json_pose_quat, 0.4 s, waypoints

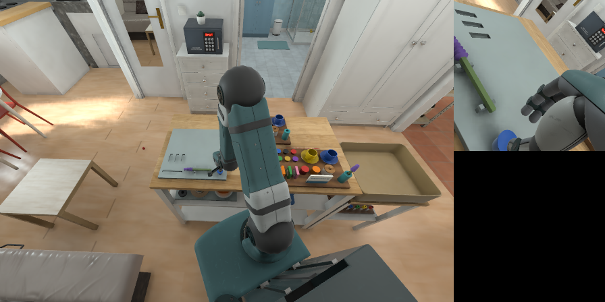R 466 -12 879, 4 0 -100, 100 -7 4, 35, tips 15 22 124, 21 71 126, 4 71 126. Base. Head -24 53. Camera 5 143 1644, 56 -24 -79, -40 -91 0
{"arm": {"position": [0.466, -0.012, 0.879], "rotation": [0.014, 0.730, 0.683, 0.013], "gripper": 0.035, "thumb": [0.015, 0.022, 0.124], "index": [0.021, 0.071, 0.126], "middle": [0.004, 0.071, 0.126]}, "base": [0.000, 0.000, 0.000], "head": [-0.416, 0.920]}

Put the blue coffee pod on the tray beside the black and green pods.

{"arm": {"position": [0.467, -0.012, 0.878], "rotation": [0.014, 0.732, 0.681, 0.015], "thumb": [0.015, 0.021, 0.124]}, "base": [-0.013, 0.000, 0.000], "head": [-0.419, 0.921]}
